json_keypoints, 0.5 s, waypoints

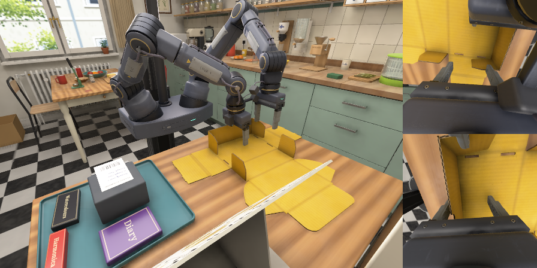R 480 76 27, 1 14 -99, 100 -7 0, 84. L 534 171 87, 4 1 -100, -100 6 -4, 79. Base. Camera 947 -424 419, -72 50 -49, 58 81 -2
{"right": {"points": [478.7, 59.0, 146.0, 427.9, 79.6, 27.3, 531.5, 72.8, 27.2]}, "left": {"points": [529.1, 170.4, 207.0, 484.4, 174.1, 85.2, 583.1, 167.9, 89.0]}, "base": [0.0, 0.0, 0.000]}

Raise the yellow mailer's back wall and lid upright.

{"right": {"points": [488.2, 62.2, 125.6, 437.9, 83.0, 6.8, 541.4, 73.5, 6.7]}, "left": {"points": [525.7, 171.5, 207.5, 482.1, 175.1, 85.1, 581.6, 168.8, 90.2]}, "base": [0.0, 0.1, 0.000]}
